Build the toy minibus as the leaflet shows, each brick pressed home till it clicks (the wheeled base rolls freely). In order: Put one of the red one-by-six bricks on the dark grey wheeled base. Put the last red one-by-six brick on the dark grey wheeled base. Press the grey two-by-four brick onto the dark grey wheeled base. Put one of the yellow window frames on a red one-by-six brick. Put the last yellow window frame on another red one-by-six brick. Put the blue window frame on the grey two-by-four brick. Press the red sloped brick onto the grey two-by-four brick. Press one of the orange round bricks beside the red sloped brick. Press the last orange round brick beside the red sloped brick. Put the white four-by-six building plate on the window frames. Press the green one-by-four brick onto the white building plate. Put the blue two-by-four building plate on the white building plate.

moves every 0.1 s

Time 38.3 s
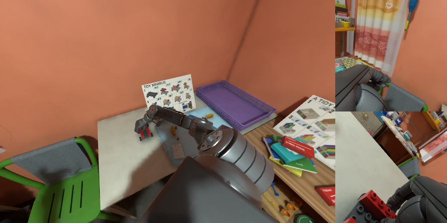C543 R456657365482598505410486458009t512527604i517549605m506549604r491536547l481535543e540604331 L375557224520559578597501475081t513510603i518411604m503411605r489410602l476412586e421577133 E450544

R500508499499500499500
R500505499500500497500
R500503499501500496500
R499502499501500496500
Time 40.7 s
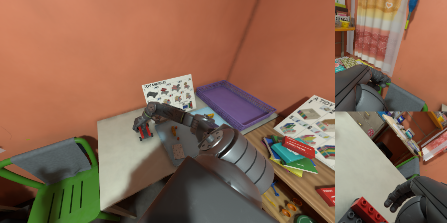C544 R457651363487599506410491458023t513521604i520557605m505557605r491534554l482533549e543601332 L375557223520560578597501475081t513510603i518411604m503411605r489410602l476412586e422577132 E450544

Rr500500501l500500501
hold
R502499500500501500500t500497500i500504500m500504500
R507496499500505500500t500491500i500509500m500509500r500499501
R513492498501510500500t500486500i500514500m500514500
R522490496502516501500t500487500i500512500m500512500
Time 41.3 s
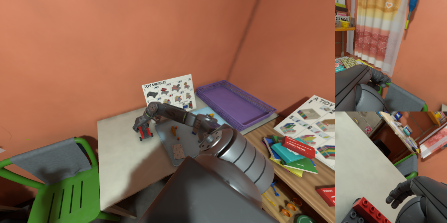C544 R459650363488599508407492463043t512512604i520567605m506568605r491534556l482533550e546600331 L375557223520560578597501475081t513510603i518411604m503411605r489410602l476412586e422577132 E450544

R529491495503521502500
R533493494503524504500
R534494493503525505500
R535495493503525505500
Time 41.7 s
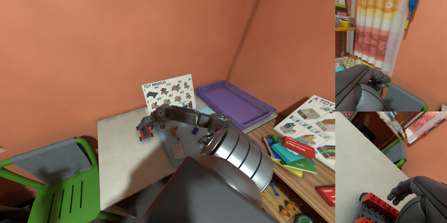C544 R469648362487598515401489488053t512506604i520572605m506572605r491533556l482533550e561597329 L375557223520559578597501475081t513510603i518411604m503411605r489410602l476412586e422577132 E450544

R535496492503525506500
R535497492503524506500
R534497492502524507500
R534497492502524506500
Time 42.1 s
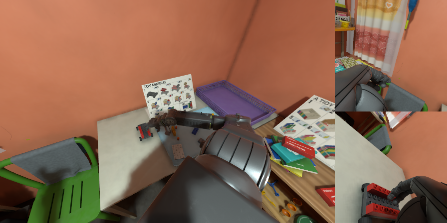C544 R480647360486597521403482515054t512506604i520572605m506572605r491533556l482533550e575592323 L375557223520560578597501475081t513510603i518411604m503411605r489410602l476412586e422577132 E450544

R535498493502525506500e528523451
R536499494502526506500
R538500495502527506500
R538500495501527505500
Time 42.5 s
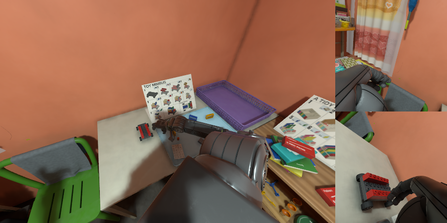C544 R490646358485595527412475540054t512506604i520572605m506572605r491533556l482533550e583600308 L375557224520560578597501475081t513510603i518411604m503411605r489410602l476412586e422577132 E450544

R538500495501527505500
R538501495500527504500
R537502495500527504500
R536502495499527504500
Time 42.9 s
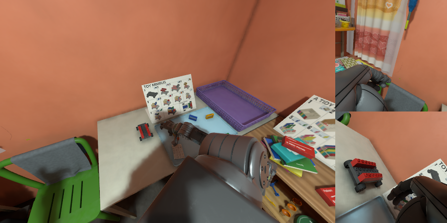C544 R502646357488594531428471563054t512506604i520572605m506572605r491533556l482533550e585608288 L375557224520560578597501475081t513510603i518411604m503411605r489410602l476412586e422577132 E450544

R536502495498527504500
R535502495497527504500
R535503494497526504500
R534503494496526504500
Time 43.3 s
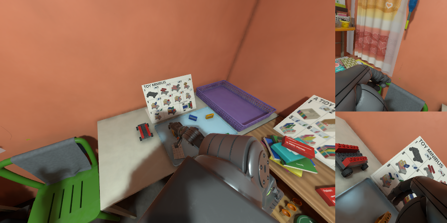C544 R513646355492595531450469581054t512506604i520572605m506572605r491533556l482533550e581614271 L375557224520560578597501475081t513510603i518411604m503411605r489410602l476412586e422577132 E450544

R534504494496526504500e483510463
R533504495495526505500e490504473
R533504495495526505500e499498482
R533505495494526505500e504495489
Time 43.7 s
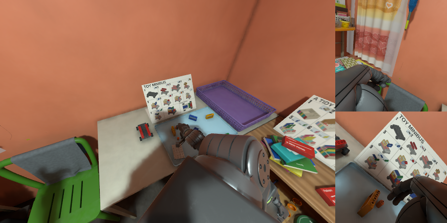C544 R523647354495596528476472593054t512506604i520572605m506572605r491533556l482533550e577616261 L375557224520559578597501475081t513510603i518411604m503411605r489410602l476412586e422577133 E450544

R533504496494526505500e504495490
R534504496494525506500e505494493
R534504496494525506500e508492496
R533504495494525507500e509492497
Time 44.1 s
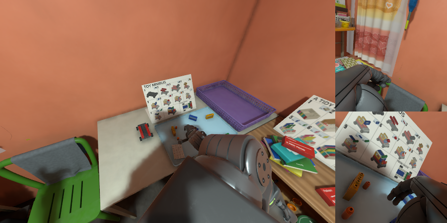C544 R534648352495597523504477597054t512506604i520572605m506572605r491533556l482533550e579614259 L375557224520559578597501475081t513510603i518411604m503411605r489410602l476412586e422577132 E450544

R534504496494525507500e505495495
R534505496494525508500e506495496
R534506496495525508500e505495495
R534507495495524508500e509491497
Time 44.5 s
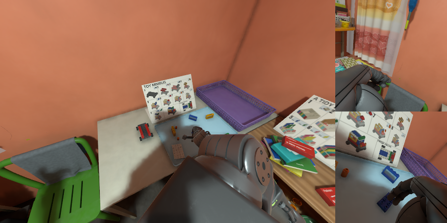C544 R544650351492598519532485593054t512506604i520572605m506572605r491533556l482533550e582611257 L375557224520559578597501475081t513510603i518411604m503411605r489410602l476412586e422577132 E450544

R534507495496524509500e507493496
R535509495496524509500e505494494
R534510495497524509500e506494495
R532512496498523508500e502496494
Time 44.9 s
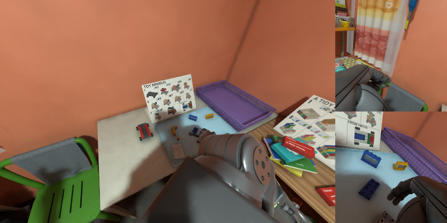C544 R555652349487598517557493582054t512506604i520572605m506572605r491533556l482533550e584609256 L375557224520559578597501475081t513510603i518411604m503411605r489410602l476412586e422577133 E450544

R529513496499520507500e498500493
R523515497499516505500e494503493
R516516497500511503500
hold
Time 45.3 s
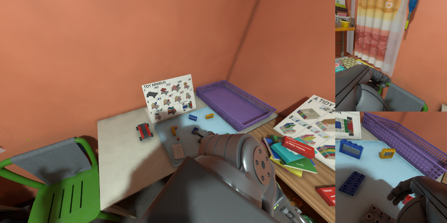C544 R562657348484597519570497571054t512506604i520572605m506572605r491533556l482533550e583609254 L375557224520560578597501475081t513510603i518411604m503411605r489410602l476412586e422577133 E450544

R504507499
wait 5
R500500501
hold
hold
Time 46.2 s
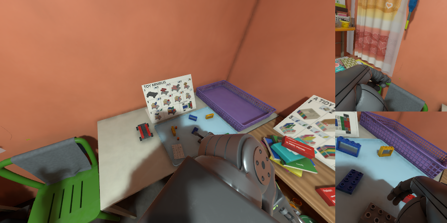C544 R562658348485597520571497570054t512506604i520572605m506572605r491533556l482533550e582610253 L375557224520559578597501475081t513510603i518411604m503411605r489410602l476412586e422577132 E450544

R500500501
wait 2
R501506501t500506500i500494500m500495500e502500503
R501512501499501500500e504499505
R501516501t500506500m500495500e505498507
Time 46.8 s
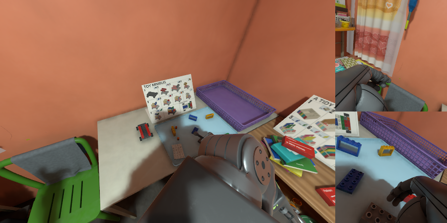C544 R562659348485597520571497570046t512509604i520568605m506569605r491533556l482533550e582610254 L375557224520559578597501475081t513510603i518411604m503411605r489410602l476412586e422577133 E450544

R501515501t500505500i500495500m500495500e505497507
R501510501t500504500i500495500m500495500e504497505
Rt500504500m500495500
Rt500504500i500496500m500495500
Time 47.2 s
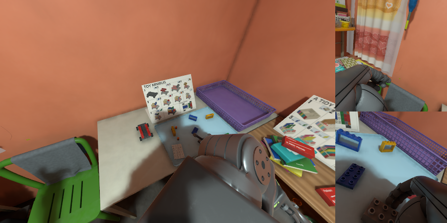C544 R562663348485597519572498570036t513514604i520562605m505563605r491533556l482533550e583609255 L375557224520560578597501475081t513510603i518411604m503411605r489410602l476412586e422577132 E450544

Rt500504500i500496500m500495500
Rt500504500i500496500m500495500
Rt500504500i500496500m500495500
Rt500499500i500501500m500499500
Rt500505499i500499500m500498499r500500499
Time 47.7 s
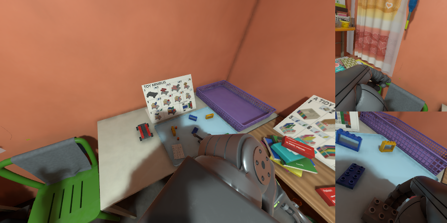C544 R562663349485597519572498570029t513517605i520559605m506558606r491533556l482533550e583609256 L375557224520559578597501475081t513510603i518411604m503411605r489410602l476412586e422577132 E450544

R500501500t501510498i500497499m500496498r500500498l501501498
Rt501513497i499495499m500495498r500500497
R500499500i499495499
R501496500i499494499m499494498r500500498l500500498
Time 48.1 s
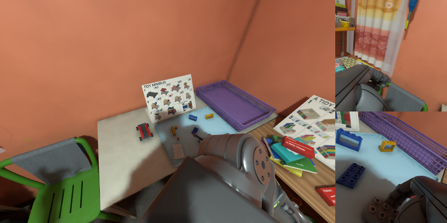C544 R562663348485597519572498570027t513519604i520559605m506559605r491534553l482534548e583609256 L375557224520560578597501475081t513510603i518411604m503411605r489410602l476412586e422577132 E450544

R501492500m499493498r500500498
R500490500r500500498l500500498
R500490500r500500498
R500492500
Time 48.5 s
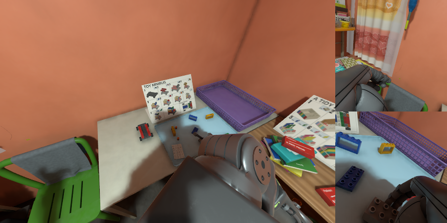C544 R562661348485597519572498570027t513518604i519558605m505558605r492533551l482534546e584609255 L375557224520560578597501475081t513510603i518411604m503411605r489410602l476412586e422577132 E450544

Rt500512498m500494498r500500498l500501498
hold
hold
Rr500501498l500501498
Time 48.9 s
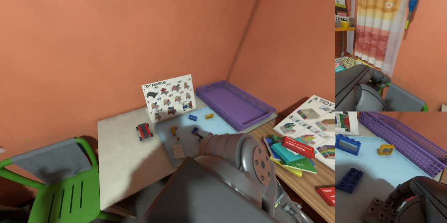C544 R562660348485597519572498570027t512518604i519558605m505558605r492533549l482534544e584608255 L375557224520560578597501475081t513510603i518411604m503411605r489410602l476412586e422577132 E450544

hold
hold
R497491504500499500500
R492482508500497500500i500495499r500501500
R480475520500494500500e506501526
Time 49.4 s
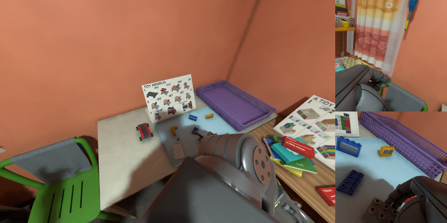C544 R561657349485597519571497570027t512518604i519558605m505558605r492534547l481535543e585608256 L375557224520559578597501475081t513510603i518411604m503411605r489410602l476412586e422577133 E450544

R467474531500490500500e503505541
R456477540500488500500e499509554
R449481544500485500500r500501499e493510560
R445484545500484501500e489508562
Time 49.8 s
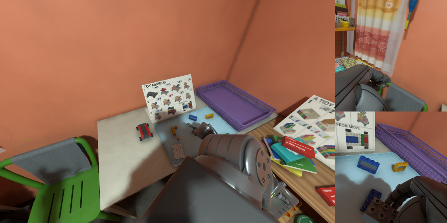C544 R549650360483597517562497578027t512518604i520558605m505558605r492535547l481535543e585610271 L375557224520560578597501475081t513510603i518411604m503411605r489410602l476412586e422577132 E450544

R443487544500483501500e485506562
R441488542500483501500e481504560
R441490540500482501500e478502558
R439491538500481501500e475499556
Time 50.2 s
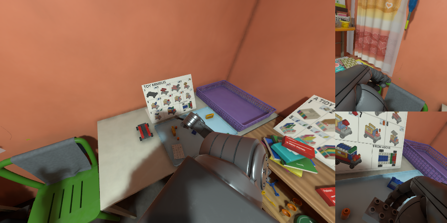C544 R531646373480597513547498588027t512518604i520558605m505558605r492536547l481535542e579612290 L375557224520560578597501475081t513510603i518411604m503411605r489410602l476412586e422577132 E450544

R438492537500480501500
R436494534500479501500
R434495530500478501500
R432496525500477501500
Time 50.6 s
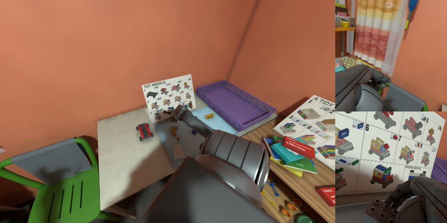C544 R510645384477597507526499596027t512518604i520558605m505558605r492536547l481535542e570612306 L375557223520560578597501475081t513510603i518411604m503411605r489410602l476412586e422577132 E450544

R430496521500476502500
R430498516501475502500
R430499510500475502500
R430502502500475502500
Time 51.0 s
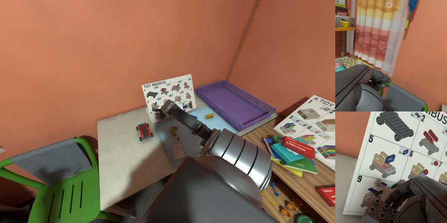C544 R489644390476597501500499600027t512518604i520558605m505558605r492536547l481535542e557611317 L375557223520560578597501475081t513510603i518411604m503411605r489410602l476412586e422577132 E450544

R431504496500474502500
R433507489500474502500
R436509483500475502500
R445514480500478501500
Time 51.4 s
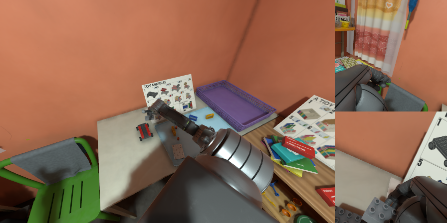C544 R467646388475597493473500596027t512518604i520558605m505558605r492536547l481535542e545610322 L375557223520560578597501475081t513510603i518411604m503411605r489410602l476412586e422577132 E450544

R455517480500482501500
R471519485500488501500
R484519490
R494514495500497501500
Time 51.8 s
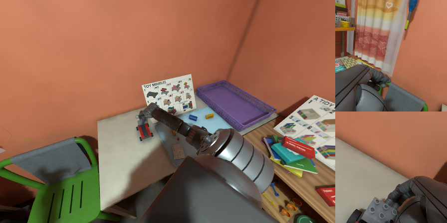C544 R456652383477597490458500591027t512518604i520558605m505558605r492536547l481535542e538611322 L375557223520560578597501475081t513510603i518411604m503411605r489410602l476412586e422577132 E450544

hold
hold
hold
hold
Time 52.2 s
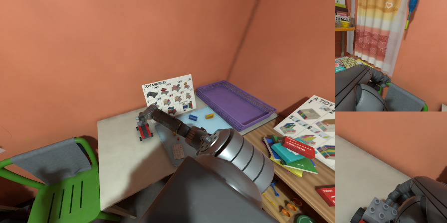C544 R455654382476596489457499590027t512518604i520558605m505558605r492536547l481535542e537612322 L375557223520560578597501475081t513510603i518411604m503411605r489410602l476412586e422577132 E450544

hold
hold
hold
R501499499
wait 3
R502500498500500501500
R503501497
R503502496500500502500
hold
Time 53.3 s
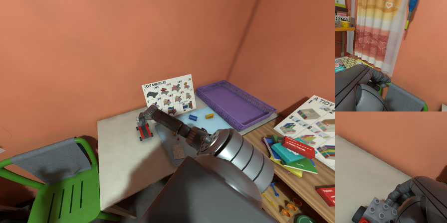C544 R456654382475596489457499590027t512518604i520558605m505558605r492536547l481535542e538612321 L375557223520560578597501475081t513510603i518411604m503411605r489410602l476412586e422577132 E450544

R502501498
R501502499
R501503499
R501503499m500495499
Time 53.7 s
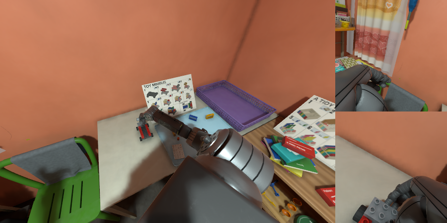C544 R456655381474596489457499590027t512518604i520558605m505558605r492536547l481535542e539613321 L375557223520560578597501475081t513510603i518411604m503411605r489410602l476412586e422577132 E450544

hold
hold
hold
R501498500
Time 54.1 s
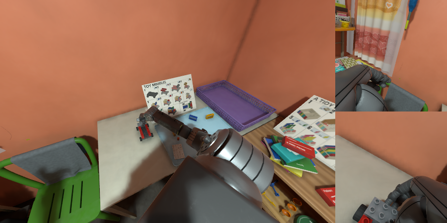C544 R456655381474596489457499590027t513519604i520558605m505558605r492536547l481535542e539613321 L375557223520560578597501475081t513510603i518411604m503411605r489410602l476412586e422577132 E450544

R501497500499500500500
R501497500499500501500
R501498499499499502500
hold
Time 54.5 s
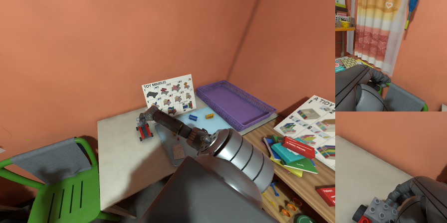C544 R456655381474596488457499590027t512519604i520558605m505559606r492536547l481535542e539613321 L375557223520560578597501475081t513510603i518411604m503411605r489410602l476412586e422577132 E450544

R501501499
R501502499
R501503499
hold
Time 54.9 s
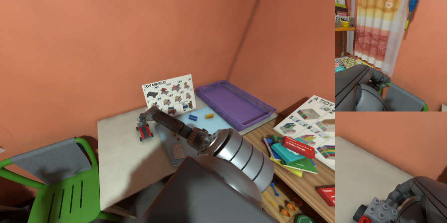C544 R456655381473596488457499590027t512519604i520558605m505558606r492536547l481535542e539613321 L375557223520560578597501475081t513510603i518411604m503411605r489410602l476412586e422577132 E450544

hold
hold
hold
R501502500
